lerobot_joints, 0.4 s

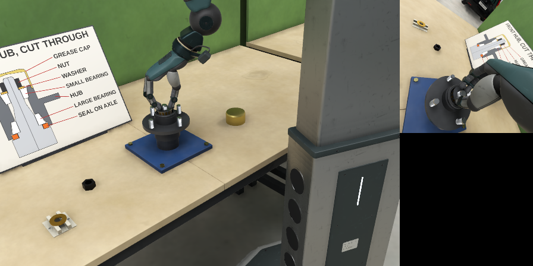R joints -73 71 124 -53 0, 158 377 134, 0 0 -100, 28 96 0, 17, tips 15 30 125, 24 62 125, 7 62 126. Torso joints 937. Base. Camera -788 578 599, 83 -26 -50, -32 -95 -5
{"j1.pos": -73.2, "j2.pos": 71.2, "j3.pos": 124.2, "j4.pos": -52.6, "j5.pos": -0.3, "grip.pos": 18, "thumb_x.pos": 15.2, "thumb_y.pos": 30.2, "thumb_z.pos": 124.7, "index_x.pos": 24.0, "index_y.pos": 62.0, "index_z.pos": 124.9, "middle_x.pos": 6.8, "middle_y.pos": 62.2, "middle_z.pos": 125.8, "t1.pos": 936.5, "forward.pos": 0.0, "left.pos": 0.0, "turn_left.pos": 0.0}

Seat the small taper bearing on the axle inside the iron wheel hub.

{"j1.pos": -73.2, "j2.pos": 74.2, "j3.pos": 121.6, "j4.pos": -53.0, "j5.pos": -0.3, "grip.pos": 16, "thumb_x.pos": 15.3, "thumb_y.pos": 32.0, "thumb_z.pos": 124.7, "index_x.pos": 24.2, "index_y.pos": 62.3, "index_z.pos": 124.9, "middle_x.pos": 6.8, "middle_y.pos": 62.1, "middle_z.pos": 125.8, "t1.pos": 936.2, "forward.pos": 0.0, "left.pos": 0.0, "turn_left.pos": 0.0}
